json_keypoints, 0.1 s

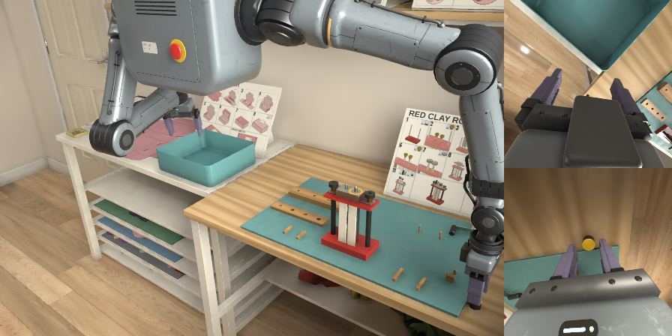R 217 -624 41, 0 0 -100, -100 -2 0, 42. L 255 382 226, 23 12 -97, 49 -87 2, 94. Base. Camera -712 -811 783, 66 61 -43, 65 -76 -7
{"right": {"points": [217.6, -624.1, 160.9, 248.4, -623.3, 40.8, 186.5, -624.3, 40.9]}, "left": {"points": [227.1, 368.1, 342.2, 283.5, 332.5, 227.3, 227.1, 431.6, 225.5]}, "base": [0.0, 0.0, 0.000]}

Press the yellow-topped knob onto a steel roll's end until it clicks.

{"right": {"points": [216.4, -623.2, 145.9, 247.2, -622.7, 25.8, 185.3, -623.6, 25.9]}, "left": {"points": [227.0, 368.3, 342.3, 283.3, 332.7, 227.3, 227.0, 431.8, 225.6]}, "base": [0.0, 0.2, 0.000]}
